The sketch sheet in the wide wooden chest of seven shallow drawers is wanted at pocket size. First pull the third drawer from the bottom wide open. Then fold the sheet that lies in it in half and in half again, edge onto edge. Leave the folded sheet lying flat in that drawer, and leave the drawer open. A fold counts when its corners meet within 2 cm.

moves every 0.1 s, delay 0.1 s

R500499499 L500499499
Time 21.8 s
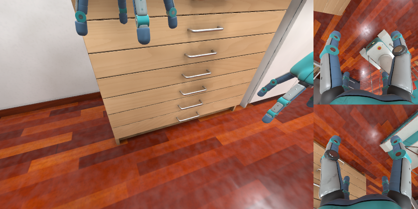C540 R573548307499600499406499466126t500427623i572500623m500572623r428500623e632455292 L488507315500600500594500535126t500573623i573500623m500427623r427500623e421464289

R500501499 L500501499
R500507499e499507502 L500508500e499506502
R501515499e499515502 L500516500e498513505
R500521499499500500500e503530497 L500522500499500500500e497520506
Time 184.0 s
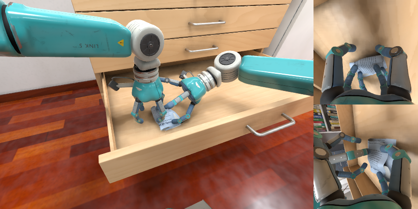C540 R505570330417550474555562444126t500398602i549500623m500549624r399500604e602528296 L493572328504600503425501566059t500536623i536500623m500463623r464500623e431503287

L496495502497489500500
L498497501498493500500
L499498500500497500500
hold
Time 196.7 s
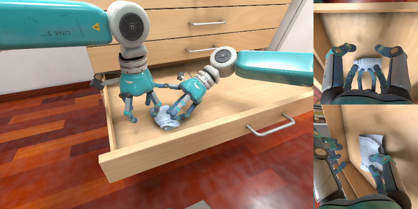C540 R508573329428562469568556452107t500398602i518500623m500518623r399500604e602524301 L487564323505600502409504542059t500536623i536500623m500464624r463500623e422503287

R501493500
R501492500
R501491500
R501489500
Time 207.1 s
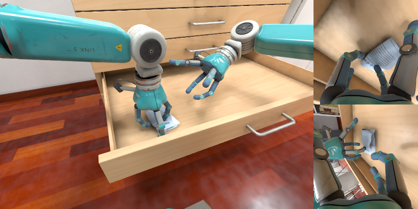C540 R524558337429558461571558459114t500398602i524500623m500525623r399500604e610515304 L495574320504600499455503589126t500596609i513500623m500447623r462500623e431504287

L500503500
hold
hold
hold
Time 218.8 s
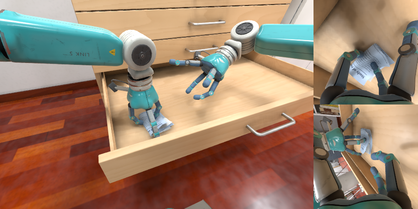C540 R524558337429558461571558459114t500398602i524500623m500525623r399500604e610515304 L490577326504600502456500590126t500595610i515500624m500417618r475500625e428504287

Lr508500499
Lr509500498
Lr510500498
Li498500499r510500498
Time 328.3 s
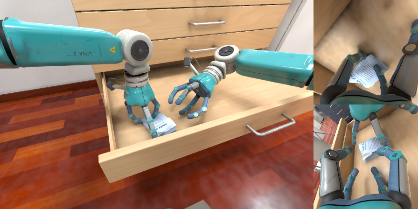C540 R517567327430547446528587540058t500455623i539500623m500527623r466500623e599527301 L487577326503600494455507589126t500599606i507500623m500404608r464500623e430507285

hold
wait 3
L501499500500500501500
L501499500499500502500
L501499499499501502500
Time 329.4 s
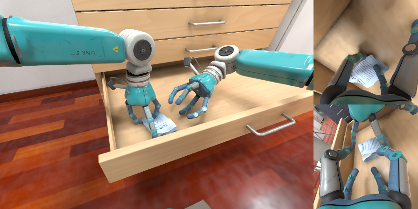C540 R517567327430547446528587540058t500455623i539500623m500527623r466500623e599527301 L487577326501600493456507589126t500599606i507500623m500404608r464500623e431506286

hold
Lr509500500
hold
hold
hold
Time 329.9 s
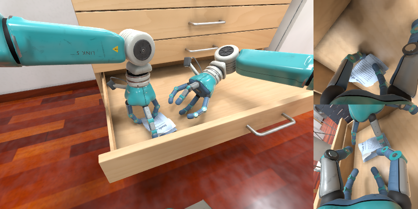C540 R517567327430547446528587540058t500455623i539500623m500527623r466500623e599527301 L487577326501600493456507589126t500599606i509500624m500404608r469500624e431506286

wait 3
Lr508500500
hold
Lr508500500
Lr510500499
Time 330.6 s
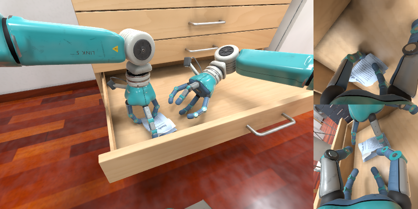C540 R517567327430547446528587540058t500455623i539500623m500527623r466500623e599527301 L487577326501600493456507589126t500599606i511500625m500404608r471500625e431506286

Lr510500498
Lr511500498
hold
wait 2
Li497500498r504500498
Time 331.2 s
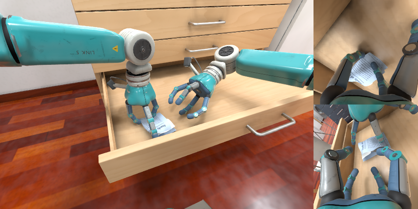C540 R517567327430547446528587540058t500455623i539500623m500527623r466500623e599527301 L487577326501600493456507589126t500599606i512500625m500404608r475500625e431506286

Li492500496r506500501
Lr506500501
Li494500497r506500501
Lr508500499
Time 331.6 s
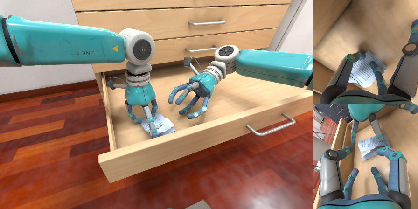C540 R517567327430547446528587540058t500455623i539500623m500527623r466500623e599527301 L487577326501600493456507589126t500599606i506500622m500404608r479500625e431506286

Lr509500498
Lr508500498
hold
L500499500
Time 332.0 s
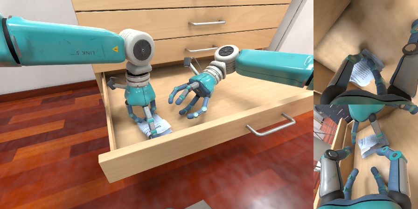C540 R517567327430547446528587540058t500455623i539500623m500527623r466500623e599527301 L487577326501600493456507589126t500598606i504500621m500404608r488500623e431506286

Lt500504496
hold
Lt500505496
L500496500
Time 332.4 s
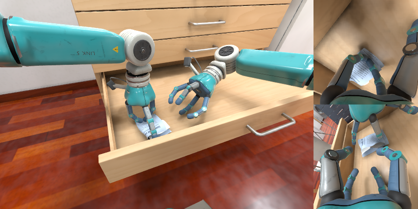C540 R517567327430547446528587540058t500455623i539500623m500527623r466500623e599527301 L487577326501600493456507589126t500600604i504500621m500404608r490500623e431506286

L498485498501499497500
L494475496503499494500t500500499
L488477493504499492500
L485484491505499491500t500501499
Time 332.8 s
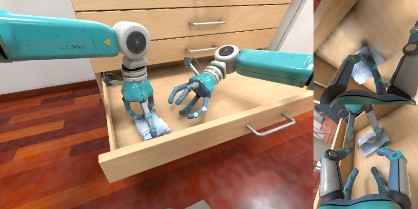C540 R517567327430547446528587540058t500455623i539500623m500527623r466500623e599527301 L485570325507600496455507589126t500600605i504500621m500404608r490500623e420505286

L490491494503500494500
L497496497
hold
L500499500
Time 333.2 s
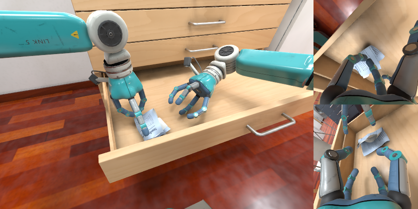C540 R517567327430547446528587540058t500455623i539500623m500527623r466500623e599527301 L482567323514599500456507589126t500602602i504500621m500404608r490500623e414506284

Li506500502r494500500
hold
Lr494500500
Lr494500499
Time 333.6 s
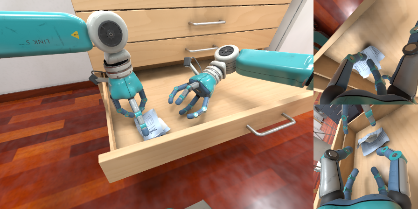C540 R517567327430547446528587540058t500455623i539500623m500527623r466500623e599527301 L482567323514599499456507589126t500603602i509500623m500404608r486500623e414506284

Lr494500499
Lr493500500
Lr491500501
Lr490500501
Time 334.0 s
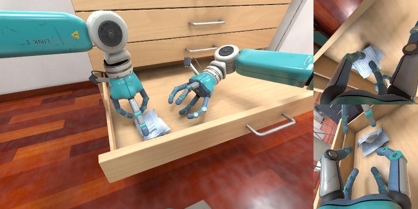C540 R517567327430547446528587540058t500455623i539500623m500527623r466500623e599527301 L482567323514599499456507589126t500603602i510500623m500404608r479500622e414506284

Lr490500501
Lr490500501
Lr490500500
Lr491500500
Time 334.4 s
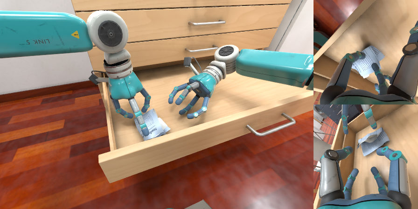C540 R517567327430547446528587540058t500455623i539500623m500527623r466500623e599527301 L482567323514599499456507589126t500602602i510500623m500404608r468500623e414506284

hold
L500500499
L499509500499500503500
L498519500497500505500
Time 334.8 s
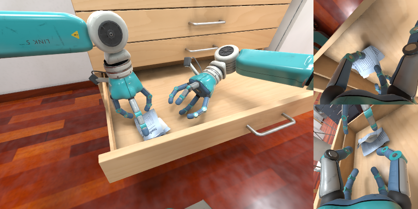C540 R517567327430547446528587540058t500455623i539500623m500527623r466500623e599527301 L482568323513599499456507589126t500602602i510500623m500404608r461500623e415506284

L500520500498500505500
L500515500499500503500
L501508500
L500504500
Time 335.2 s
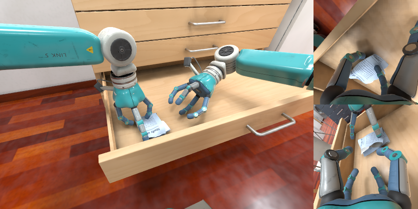C540 R517567327430547446528587540058t500455623i539500623m500527623r466500623e599527301 L481576323507600496455507589126t500602602i510500623m500404608r461500623e420508284

L501501500
hold
L500499499
hold
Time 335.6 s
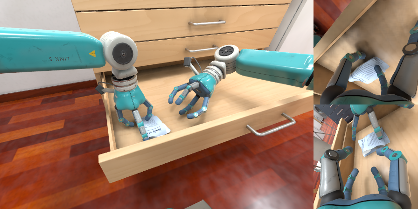C540 R517567327430547446528587540058t500455623i539500623m500527623r466500623e599527301 L482577323508600496455507589126t500602602i510500623m500404608r461500623e420509284

hold
L500499500499500501500
L500500500499500502500
Li501500500
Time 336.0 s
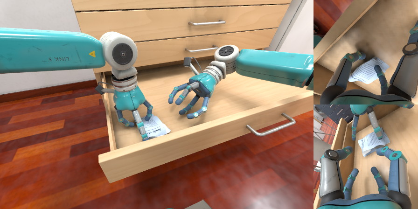C540 R517567327430547446528587540058t500455623i539500623m500527623r466500623e599527301 L482577323507600495455507589126t500602602i510500623m500404608r461500623e421508284

L500499500500500501500
hold
Li502500500
Li501500500r508500500
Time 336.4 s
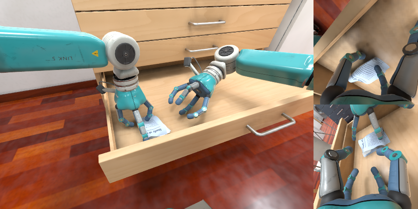C540 R517567327430547446528587540058t500455623i539500623m500527623r466500623e599527301 L482577323505600495455507589126t500602602i510500623m500404608r461500623e421508284

Lr508500501
Li499500500r508500501
Lr509500500
Lr509500500
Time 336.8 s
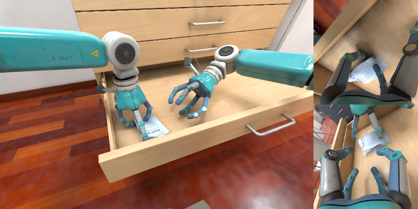C540 R517567327430547446528587540058t500455623i539500623m500527623r466500623e599527301 L482577323506600495455507589126t500602602i511500623m500404608r467500624e421508284

Lr509500499
hold
hold
Lr502500500
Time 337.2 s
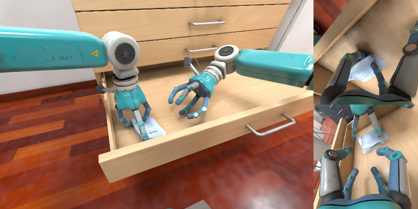C540 R517567327430547446528587540058t500455623i539500623m500527623r466500623e599527301 L482577323506600495455507589126t500602602i510500623m500404608r475500623e421508284

hold
Li499500501
hold
Li499500500
hold
Li500500499r507500500
Li500500499
Li500500498r508500500
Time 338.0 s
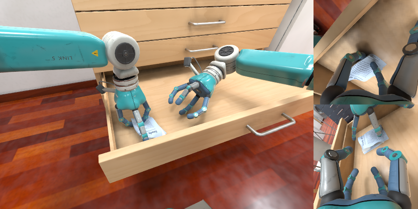C540 R517567327430547446528587540058t500455623i539500623m500527623r466500623e599527301 L482577323505600495455507589126t500602602i510500623m500404608r477500624e421508284

L500500499i499500499r508500499
Li499500500
hold
hold
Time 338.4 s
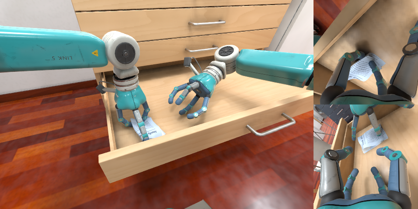C540 R517567327430547446528587540058t500455623i539500623m500527623r466500623e599527301 L482577323506600495455507589126t500602602i512500624m500404608r482500624e421508284

Li497500499
Li495500499
Li493500498
Li491500497
Li491500496
Li497500499
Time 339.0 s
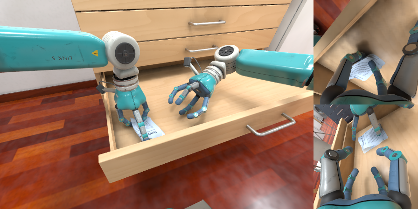C540 R517567327430547446528587540058t500455623i539500623m500527623r466500623e599527301 L482577323506600495455507589126t500602602i508500623m500404608r482500624e421508284

Li500500499r494500499
Li501500500
Li501500500r494500499
Lr492500500
Li503500501r491500501
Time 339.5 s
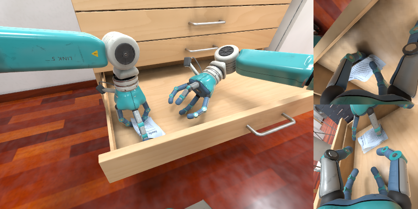C540 R517567327430547446528587540058t500455623i539500623m500527623r466500623e599527301 L481577323505600495455507589126t500602602i509500623m500404608r478500623e421508284

Lr490500501
Li504500501r490500501
Li504500501r490500500
Li504500502r490500500
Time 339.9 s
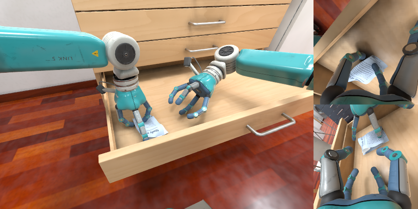C540 R517567327430547446528587540058t500455623i539500623m500527623r466500623e599527301 L482577323505600495455507589126t500602602i510500623m500404608r468500623e421508284

hold
Li502500502r495500500
Li501500502
Li500500501
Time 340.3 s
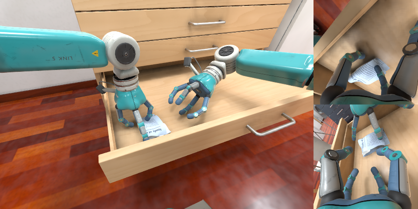C540 R517567327430547446528587540058t500455623i539500623m500527623r466500623e599527301 L482577323505600495455507589126t500602602i511500624m500404608r460500623e421508284

L500499500
L500497500i499500500
L500494500i499500499
L500490500
L500488500i500500499
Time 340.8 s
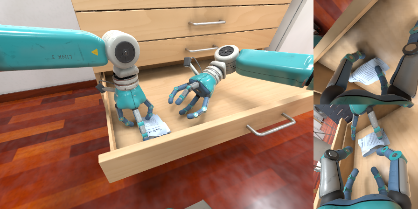C540 R517567327430547446528587540058t500455623i539500623m500527623r466500623e599527301 L482576323505600495455507589126t500602602i510500624m500404608r459500623e421507285

L500487500
L500486499
L500485499
L501487500
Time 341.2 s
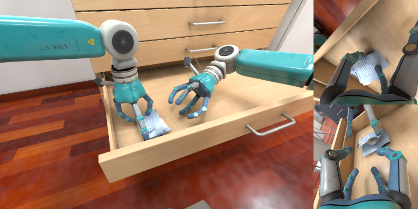C540 R517567327430547446528587540058t500455623i539500623m500527623r466500623e599527301 L481570323505600495455507589126t500602602i510500623m500404608r459500623e419505286

L500492500
hold
L500498500
hold
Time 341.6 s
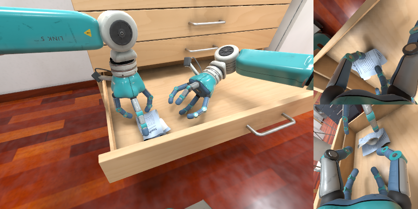C540 R517567327430547446528587540058t500455623i539500623m500527623r466500623e599527301 L482568323505600495455507589126t500602602i510500623m500404608r459500623e419504286

hold
L500499499r506500500
hold
hold
Lr503500500
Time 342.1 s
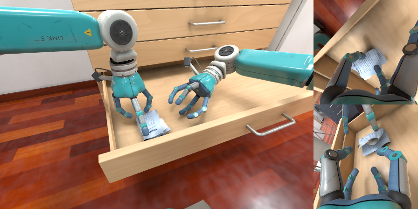C540 R517567327430547446528587540058t500455623i539500623m500527623r466500623e599527301 L482568323505600495455507589126t500602602i510500623m500404608r464500623e419504286

hold
hold
hold
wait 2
L504502503500505500500
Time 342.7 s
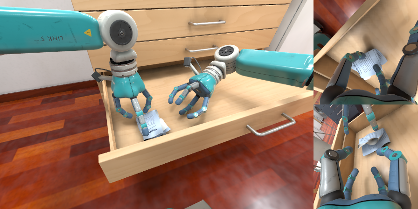C540 R517567327430547446528587540058t500455623i539500623m500527623r466500623e599527301 L482568323505600495455507589126t500602602i510500623m500404608r465500623e419504286

L507506506500510500500
L506510505500508500500
L503511502500504500500
L502507500
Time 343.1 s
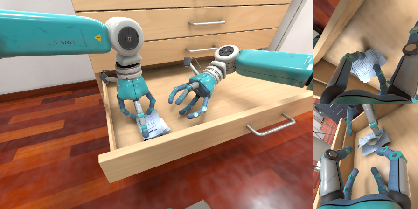C540 R517567327430547446528587540058t500455623i539500623m500527623r466500623e599527301 L484572325505600494465507593126t500602602i510500623m500404608r465500623e423505286

hold
hold
L499499500
L499500500
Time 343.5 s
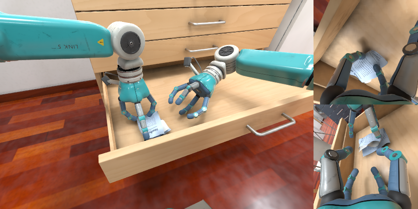C540 R517567327430547446528587540058t500455623i539500623m500527623r466500623e599527301 L484573325505600494465507593126t500602602i510500623m500404608r465500623e424505286

L500503500
L500506499
L500506499
L501505500
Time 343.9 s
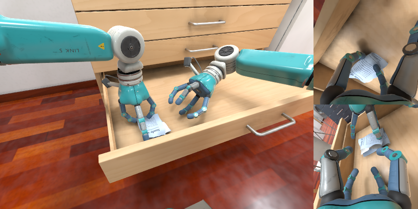C540 R517567327430547446528587540058t500455623i539500623m500527623r466500623e599527301 L484576325505600494465507593126t500602602i510500623m500404608r465500623e424506286

L501504500500500501500
L500503500
hold
hold
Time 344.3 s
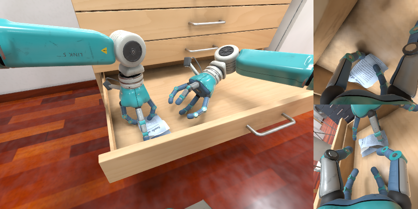C540 R517567327430547446528587540058t500455623i539500623m500527623r466500623e599527301 L484577325504600494465507593126t500602602i510500623m500404608r465500623e426507285

hold
hold
L500500499501500498500
L499500499502500497500
L499500499501500498500
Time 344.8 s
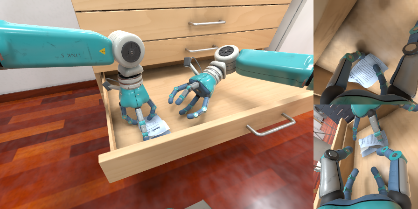C540 R517567327430547446528587540058t500455623i539500623m500527623r466500623e599527301 L484577325507600496465506593126t500602602i510500623m500404608r465500623e424507285

hold
L500500500
Li499500501
Lr505500500
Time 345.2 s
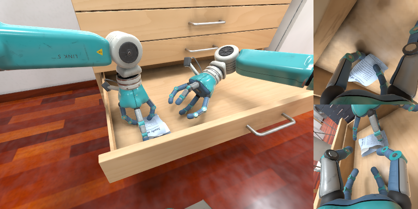C540 R517567327430547446528587540058t500455623i539500623m500527623r466500623e599527301 L484577325507600496465507593126t500602602i510500623m500404608r465500623e424507285

Lr507500501
Lr508500501
Li501500501r508500500
Lr509500499
Li501500500
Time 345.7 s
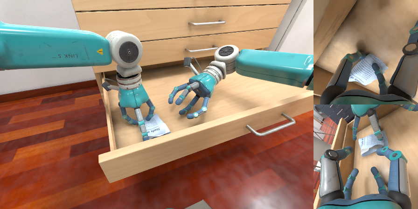C540 R517567327430547446528587540058t500455623i539500623m500527623r466500623e599527301 L484577325507600496465507593126t500602602i510500624m500404608r470500625e424507285

Li501500499
Lr506500499
Li501500498
Li500500499
